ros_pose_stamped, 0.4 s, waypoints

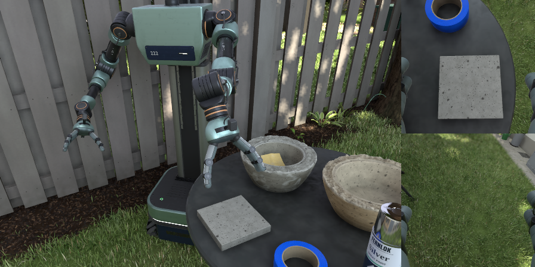R 443 -300 720, 79 49 -37, 60 -75 29, 126, tips 0 -75 146, 12 74 147, -12 74 147. L 749 406 889, 41 38 -83, 62 -78 -5, 126, tips 0 75 145, 12 -74 146, -12 -74 147. Camera 1401 528 1330, -86 -27 -44, -28 96 -4
right_pose: {position: {x: 0.4426, y: -0.3003, z: 0.7202}, orientation: {x: -0.750, y: -0.349, z: -0.559, w: 0.066}}
right_gripper: {position: 0.1261}
right_thumb: {thumb_x: 0.0000, thumb_y: -0.0749, thumb_z: 0.1456}
right_index: {index_x: 0.0115, index_y: 0.0736, index_z: 0.1467}
right_middle: {middle_x: -0.0115, middle_y: 0.0736, middle_z: 0.1467}
left_pose: {position: {x: 0.7493, y: 0.4061, z: 0.8888}, orientation: {x: -0.906, y: -0.307, z: -0.268, w: 0.117}}
left_gripper: {position: 0.1261}
left_thumb: {thumb_x: 0.0000, thumb_y: 0.0754, thumb_z: 0.1450}
left_index: {index_x: 0.0115, index_y: -0.0738, index_z: 0.1465}
left_middle: {middle_x: -0.0115, middle_y: -0.0744, middle_z: 0.1466}

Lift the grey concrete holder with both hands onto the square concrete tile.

right_pose: {position: {x: 0.4424, y: -0.3004, z: 0.6392}, orientation: {x: -0.749, y: -0.349, z: -0.559, w: 0.065}}
left_pose: {position: {x: 0.7493, y: 0.4065, z: 0.8059}, orientation: {x: -0.906, y: -0.307, z: -0.268, w: 0.117}}
left_thumb: {thumb_x: 0.0000, thumb_y: 0.0759, thumb_z: 0.1453}
left_index: {index_x: 0.0115, index_y: -0.0743, index_z: 0.1466}
left_middle: {middle_x: -0.0115, middle_y: -0.0743, middle_z: 0.1466}
